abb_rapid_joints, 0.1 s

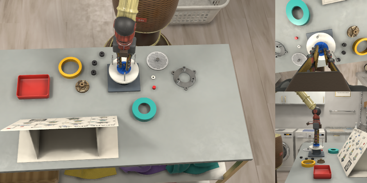R joints 4 13 34 92 0 41 -9, 578 -32 130, 0 0 -100, 8 -100 0, 19. Torso joints 260. Base. Camera 1419 79 1522, -46 -2 -89, -14 99 5
MoveAbsJ [3.5,12.6,34.0,92.0,0.4,41.2,-8.7], vmax, fine, tool0;
g_MoveTo 19.4;
Set_torso [260.4];
Set_base [0.0,0.0,0.0];

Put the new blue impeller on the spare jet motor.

MoveAbsJ [3.6,12.9,34.2,91.9,0.4,40.6,-8.7], vmax, fine, tool0;
g_MoveTo 9.9;
